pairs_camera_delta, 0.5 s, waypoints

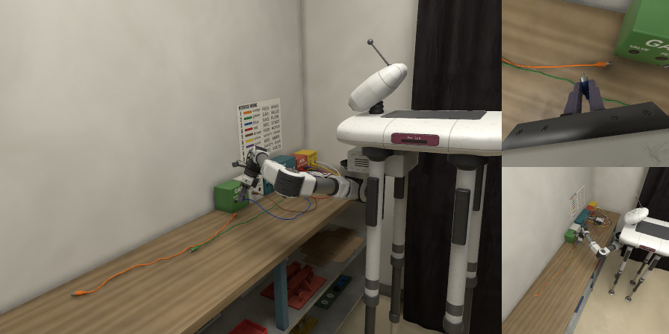R -45 141 1629, -36 88 31, 18 -26 95, 14. Base. Camera 668, -7 -96 -26

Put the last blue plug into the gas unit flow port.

position x=+55 y=-19 z=+114 rotation rx=+1.9 ry=+23.3 rz=+5.8 grip=-13 | base forward=+0 left=+0 turn_left=+0.0
